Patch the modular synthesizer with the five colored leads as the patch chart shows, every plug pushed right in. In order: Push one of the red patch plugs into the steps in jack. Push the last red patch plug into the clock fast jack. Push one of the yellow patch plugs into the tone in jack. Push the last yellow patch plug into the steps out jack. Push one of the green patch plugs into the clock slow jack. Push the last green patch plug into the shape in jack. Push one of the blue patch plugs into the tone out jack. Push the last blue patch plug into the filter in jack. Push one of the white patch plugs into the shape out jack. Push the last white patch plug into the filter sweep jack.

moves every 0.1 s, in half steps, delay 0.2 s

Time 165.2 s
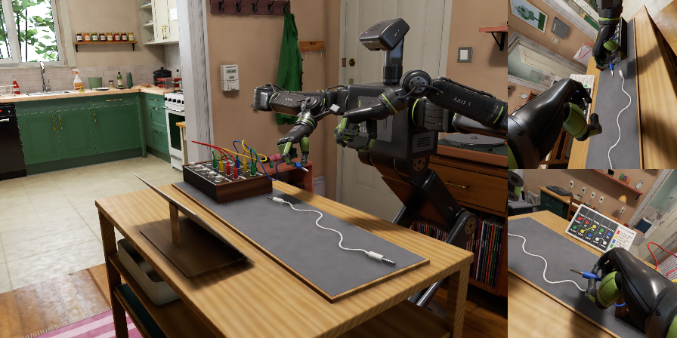C515 R526575547497593463425474439001t518536606i518559608m506545563r490543556l478541551e509535647 L558558511469594483585519451012t517473607i518433607m506457575r490460567l478460559e661544492

R482478600508476527500e503480612
R474482598510476529500e511484619
R467486595510474529500e522494627
R461490591508474527500
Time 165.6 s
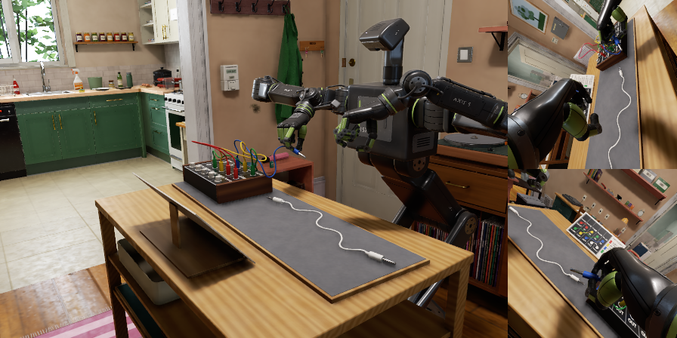C515 R525569568483593468444464426001t518536606i518559608m507545563r490543556l478541551e508530669 L558558511469594483585519451012t517473607i518433607m506457575r490460567l478460559e661544492

R451492588508476527500
R445494587508476527500
R447496588508476527500
R451498592508476529500
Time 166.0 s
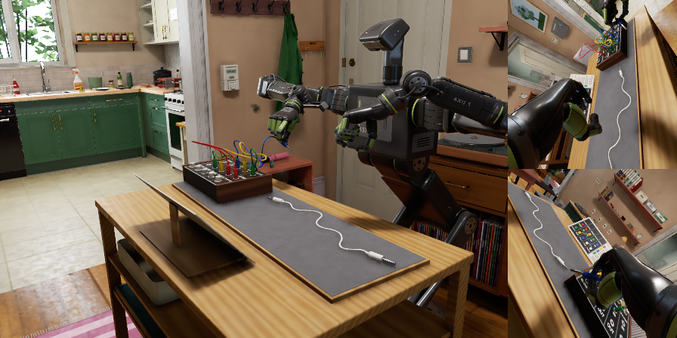C515 R515567588468590470467460415001t517536606i518559608m506545563r490543556l478541551e515531696 L558558511469594483585519451012t517473607i518433607m506457575r490460567l478460559e661544492

R455500592508476529500
R453502588508476529500
R444500575508476529500
R433500564508478527500
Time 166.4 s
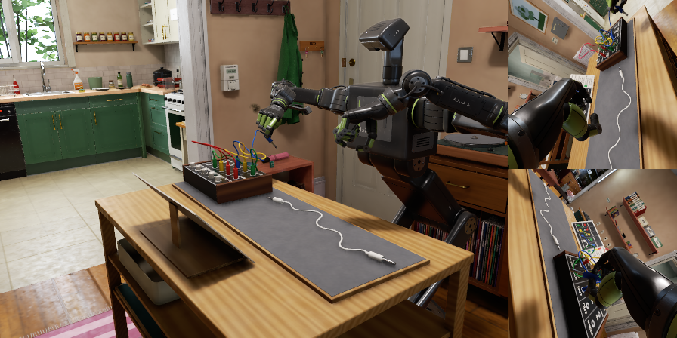C515 R503567610453583469494462408001t517536606i518559608m507545563r490543556l478541551e535541724 L558558511469594483585519451012t517473607i518433607m506457575r490460567l478460559e661544492

R420500549508478527500
R409502535510476529500
R404502508511476531500
R406502479509476531500
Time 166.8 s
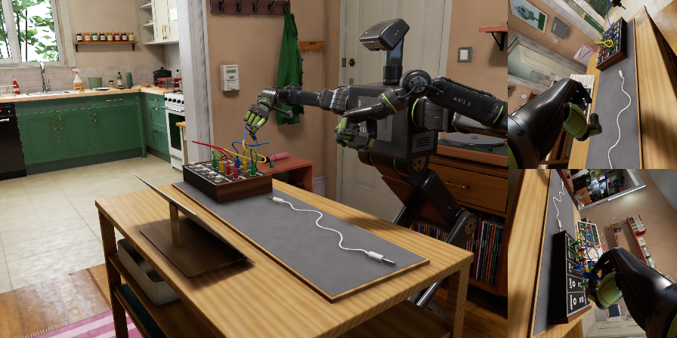C515 R489567622444575466514468406001t517536606i518559608m506545563r490543556l478541551e541544729 L558558511469594483585519451012t517473607i518433607m506457575r490460567l478460559e661544492

R410506459511476531500e439472445
R414512453511476531500
R424516456509476531500
R441528465508476529500
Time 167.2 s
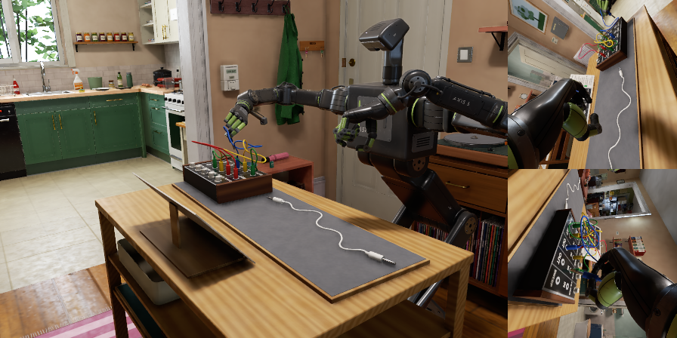C515 R469568619435565460536480409001t517536606i518559608m507545563r490543556l478541551e531540721 L558558511469594483585519451012t517473607i518433607m506457575r490460567l478460559e661544492

R458528477508480527500
R475526486506484522500
R490514495503490514500
R498504498
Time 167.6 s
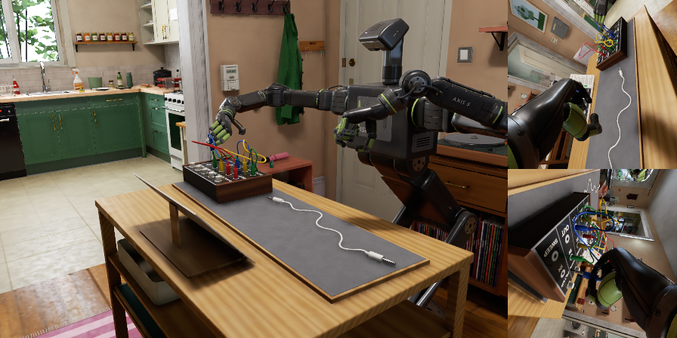C515 R455573611430554453554495416001t517536606i518559608m506545563r490543556l478541551e521542710 L558558511469594483585519451012t517473607i518433607m506457575r490460567l478460559e661544492

R502498500
hold
hold
hold
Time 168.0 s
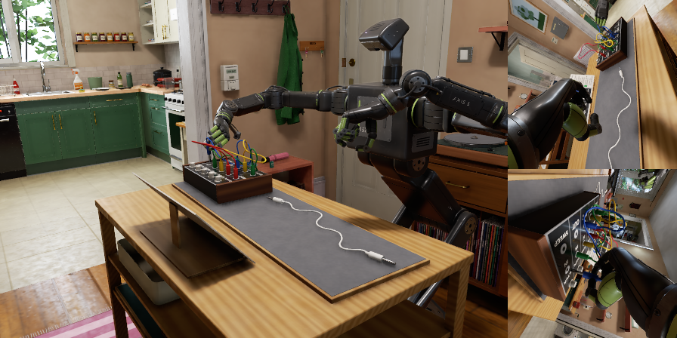C515 R453575610429550450558500418001t517536606i518559608m507545563r490543556l478541551e520543708 L558558511469594483585519451012t517473607i518433607m506457575r490460567l478460559e661544492

hold
hold
R504496500
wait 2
R500500500492500507500
R498502500485500511500
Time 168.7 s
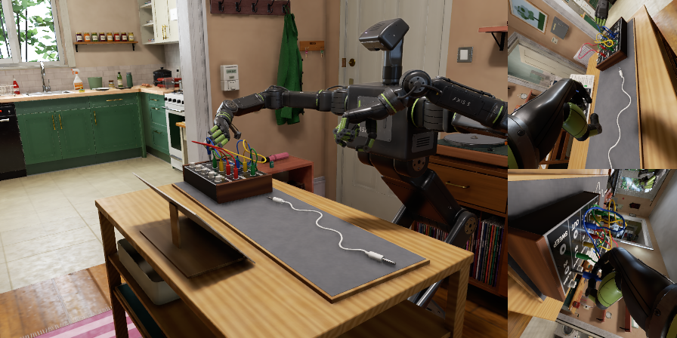C515 R453575610429550450558500418001t517536606i518559608m507545563r490543556l478541551e520543708 L558558511469594483585519451012t517473607i518433607m506457575r490460567l478460559e661544492

R500506502489500509500
R500506502
R502508500
R502510500
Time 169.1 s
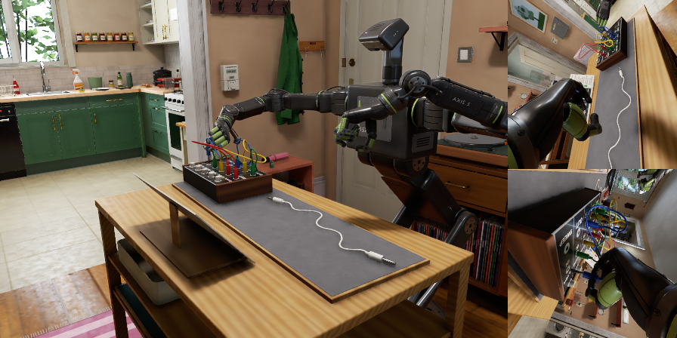C515 R453576610427543447558498418001t517536606i518559608m507545563r490543556l478541551e521547710 L558558511469594483585519451012t517473607i518433607m506457575r490460567l478460559e661544492

R502510500
R502510502e500516498
R502506502e502514502
Re502506502
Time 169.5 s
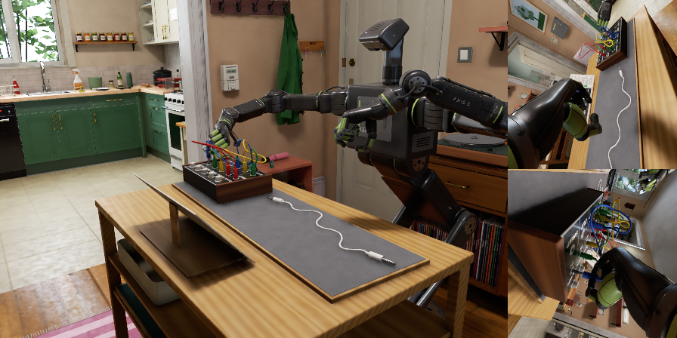C515 R452579609427543447558498418001t517536606i518559608m506545563r490543556l478541551e521549710 L558558511469594483585519451012t517473607i518433607m506457575r490460567l478460559e661544492

R502498500
hold
R502498500500500498500t502513493i503487493
R502502500507500489500t503517490i504484490
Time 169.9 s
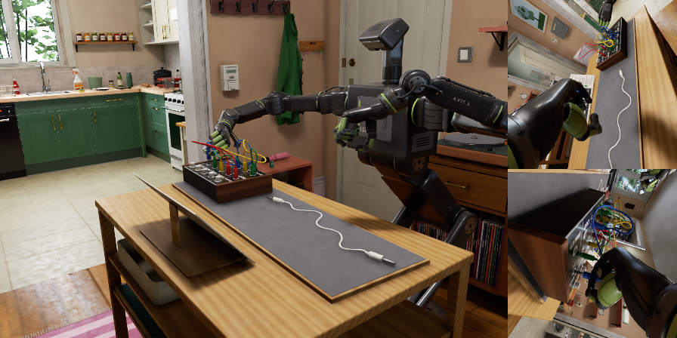C515 R452579609427543447558498418001t517536606i518559608m506545563r490543556l478541551e521550710 L558558511469594483585519451012t517473607i518433607m506457575r490460567l478460559e661544492

R500506500515500481500
R498512502516500479500t502518489i500483488
R500516500518500476500i504483489
R500520500518500476500
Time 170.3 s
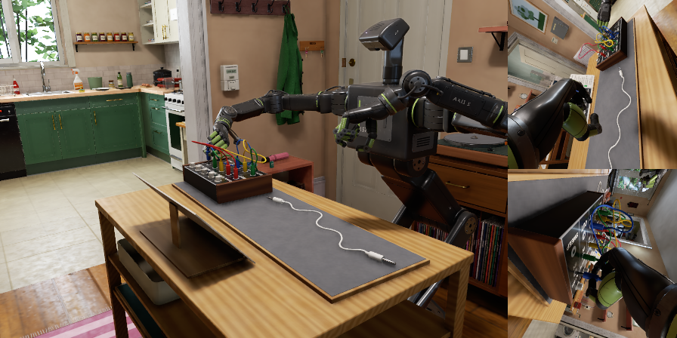C515 R452580609431553450557497418000t516537606i518559608m507545563r490543556l478541551e520548708 L558558511469594483585519451012t517473607i518433607m506457575r490460567l478460559e661544492

R500522502518500478500e482484473
R500528502513500485500e486492479
R500534500e493502489
R498542500
